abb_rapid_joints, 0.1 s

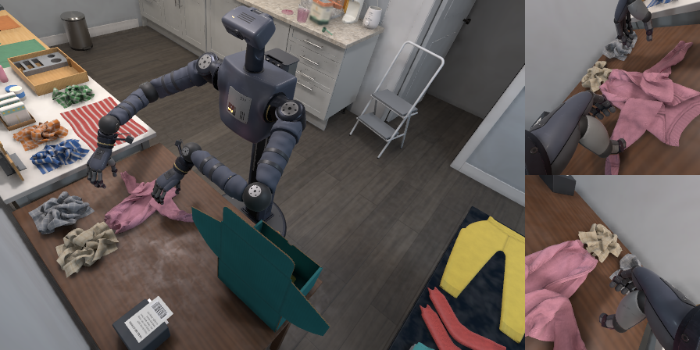R joints 47 44 -49 92 56 -61 14, 610 -218 84, -2 7 -100, 92 39 0, 54, tips 15 13 124, 21 81 125, 4 82 125, -12 82 122, -27 84 110. L joints 67 25 -89 114 31 -81 75, 478 -2 85, 1 2 -100, -96 28 -1, 54, tips 15 -12 124, 21 -81 125, 4 -82 125, -13 -82 121, -28 -83 109. Torso joints 703. Base. Camera 877 757 1057, -56 -43 -71, -69 72 11
T_ROB_R: MoveAbsJ [47.0,44.3,-49.0,91.6,56.5,-60.6,13.7], vmax, fine, tool0;
T_ROB_R: g_MoveTo 53.8;
T_ROB_R: Set_thumb [15.1,12.5,124.2];
T_ROB_R: Set_index [21.0,81.0,125.0];
T_ROB_R: Set_middle [3.7,81.7,125.2];
T_ROB_R: Set_ring [-12.2,81.6,121.6];
T_ROB_R: Set_little [-27.3,83.9,109.6];
T_ROB_L: MoveAbsJ [67.4,25.1,-89.3,114.0,31.5,-80.9,75.1], vmax, fine, tool0;
T_ROB_L: g_MoveTo 54.4;
T_ROB_L: Set_thumb [15.2,-11.9,124.1];
T_ROB_L: Set_index [21.2,-81.0,125.1];
T_ROB_L: Set_middle [4.4,-81.5,124.9];
T_ROB_L: Set_ring [-12.7,-81.5,121.4];
T_ROB_L: Set_little [-27.8,-83.4,109.5];
Set_torso [703.3];
Set_base [0.0,0.0,0.0];

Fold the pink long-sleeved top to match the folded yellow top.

T_ROB_R: MoveAbsJ [44.5,47.1,-48.3,95.9,53.8,-60.9,19.3], vmax, fine, tool0;
T_ROB_R: g_MoveTo 54.1;
T_ROB_R: Set_thumb [15.2,12.3,124.2];
T_ROB_R: Set_index [21.0,81.2,125.0];
T_ROB_R: Set_middle [3.7,81.8,125.1];
T_ROB_R: Set_ring [-12.2,81.8,121.6];
T_ROB_R: Set_little [-27.2,84.0,109.6];
T_ROB_L: MoveAbsJ [65.7,25.9,-88.6,115.5,29.3,-85.6,82.1], vmax, fine, tool0;
T_ROB_L: g_MoveTo 54.2;
T_ROB_L: Set_thumb [15.4,-12.0,123.8];
T_ROB_L: Set_index [21.1,-80.9,125.1];
T_ROB_L: Set_middle [4.4,-81.6,124.9];
T_ROB_L: Set_ring [-12.6,-81.7,121.4];
T_ROB_L: Set_little [-27.9,-83.5,109.4];
